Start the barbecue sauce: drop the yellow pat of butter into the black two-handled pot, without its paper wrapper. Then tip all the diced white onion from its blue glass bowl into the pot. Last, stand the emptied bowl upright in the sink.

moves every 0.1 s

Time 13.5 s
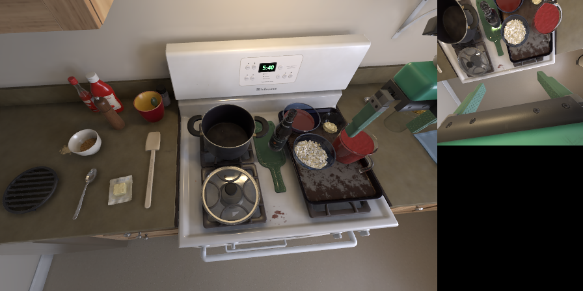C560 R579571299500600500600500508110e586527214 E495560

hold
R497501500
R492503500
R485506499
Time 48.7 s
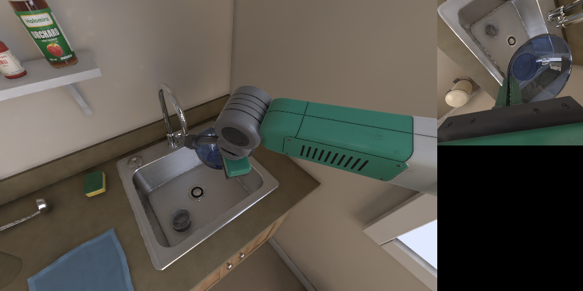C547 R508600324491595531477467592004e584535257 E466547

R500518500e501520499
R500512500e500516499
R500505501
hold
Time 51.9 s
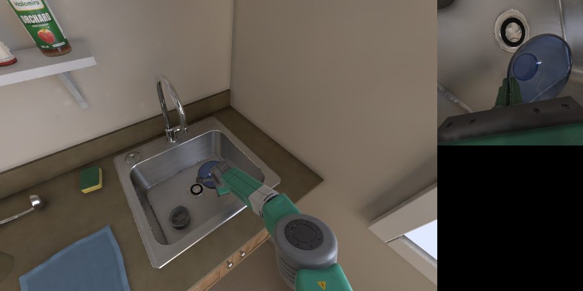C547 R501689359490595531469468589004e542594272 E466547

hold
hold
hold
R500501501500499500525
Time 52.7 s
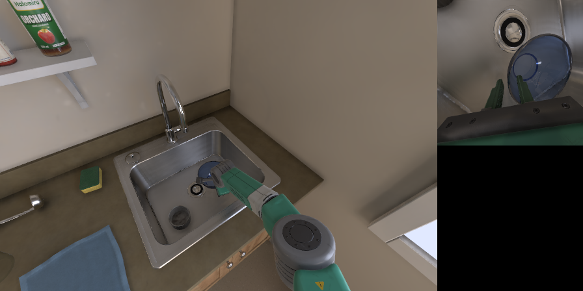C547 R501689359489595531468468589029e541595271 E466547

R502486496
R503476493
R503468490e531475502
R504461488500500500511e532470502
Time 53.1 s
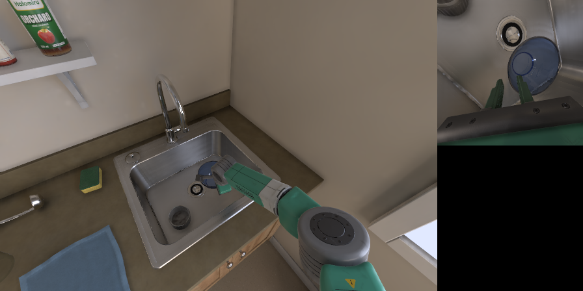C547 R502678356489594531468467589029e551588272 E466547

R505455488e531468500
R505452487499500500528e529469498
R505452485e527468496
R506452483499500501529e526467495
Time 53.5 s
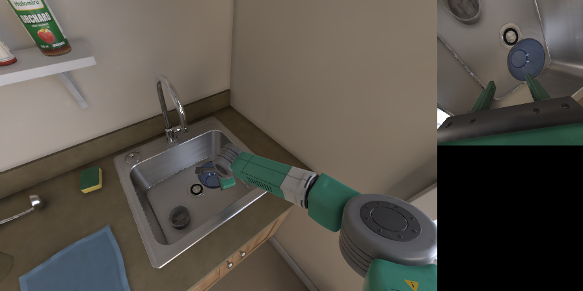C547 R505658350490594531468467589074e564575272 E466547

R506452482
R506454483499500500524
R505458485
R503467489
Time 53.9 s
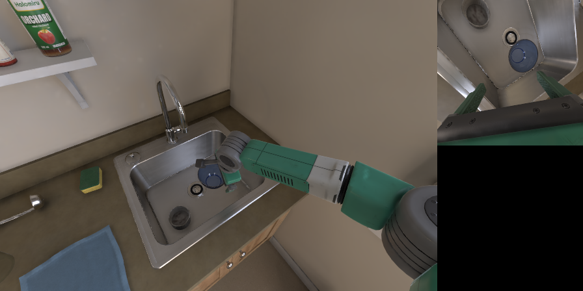C547 R507640343489594531469467589109e573562268 E466547

R502478492e507485496
R501488496e503490498
R501495498
hold
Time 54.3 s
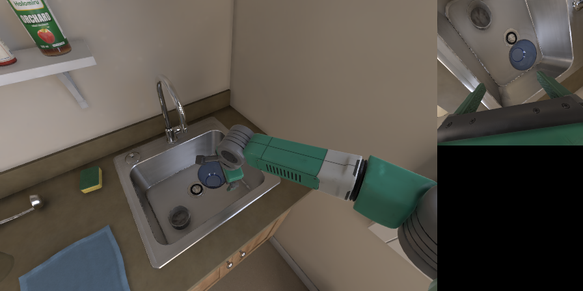C547 R508635342489595531469468589109e576558267 E466547

hold
hold
hold
hold
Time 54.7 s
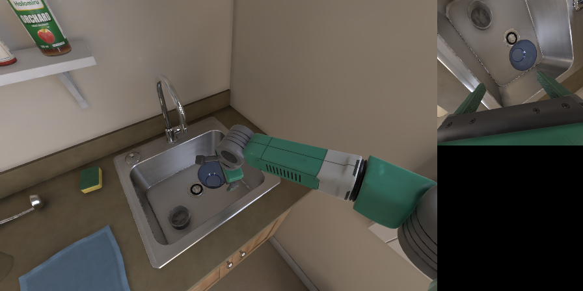C547 R508635342489595531469468589109e576558267 E466547

hold
hold
hold
hold
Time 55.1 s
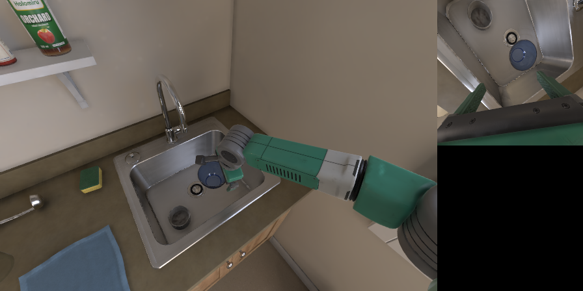C547 R508635342489595530469468589109e576558267 E466547

hold
hold
hold
hold
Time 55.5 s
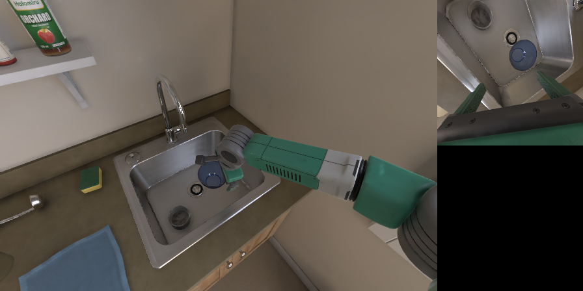C547 R508635342489595530469468589109e576558267 E466547

hold
hold
hold
hold
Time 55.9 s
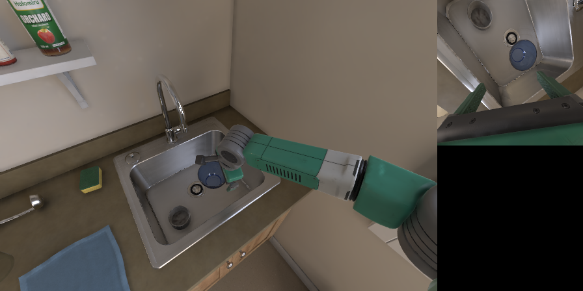C547 R508635342489595531469468589109e576558267 E466547

done
